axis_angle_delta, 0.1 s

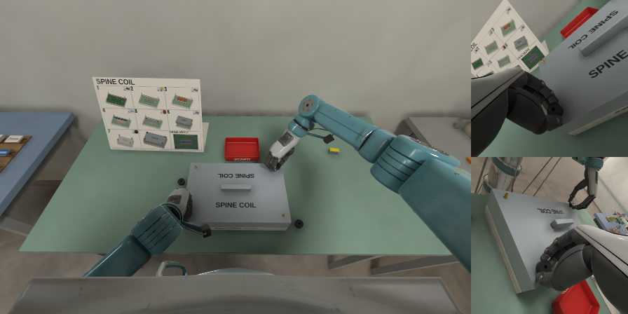R 482 -149 108, 0 0 -100, -50 87 0, 20, tips 15 29 124, 24 63 126, 6 63 125. L 308 147 108, 0 0 -100, -99 -15 0, 19, tips 14 -29 124, 24 -64 126, 7 -63 125. Base. Head 0 53. Camera 101 0 667, 60 0 -80, 0 -100 0

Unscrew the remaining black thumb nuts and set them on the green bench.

right position: 0.0 0.0 0.4; rotation: -0.01 0.00 -1.00 10.2; gripper: 0.5; thumb: 0.2 1.2 -0.3; index: -0.2 -1.0 -0.3; middle: 0.0 -0.4 -0.1
left position: 0.0 -0.1 0.4; rotation: 0.00 0.00 -1.00 2.9; gripper: 0.4; thumb: 0.4 -1.6 -0.5; index: -0.2 0.9 -0.3; middle: 0.0 0.5 -0.2
base: 0.0 0.0 0.0
